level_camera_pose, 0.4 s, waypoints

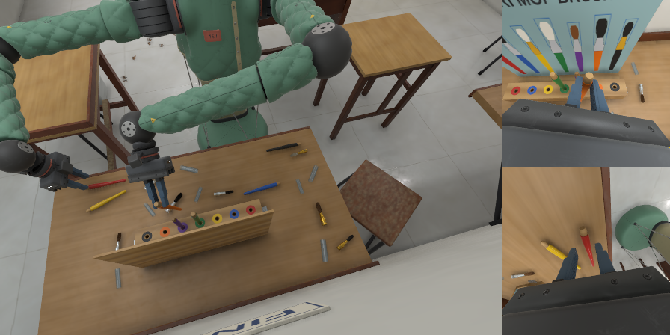R -580 749 328, 27 96 7, -23 0 97, 33. L -253 629 211, 21 60 -77, -97 22 -9, 16. Base. Camera 807, 0 89 45, 100 0 0
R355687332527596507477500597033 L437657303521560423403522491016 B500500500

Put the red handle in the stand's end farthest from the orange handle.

L431658294522549416403504477000
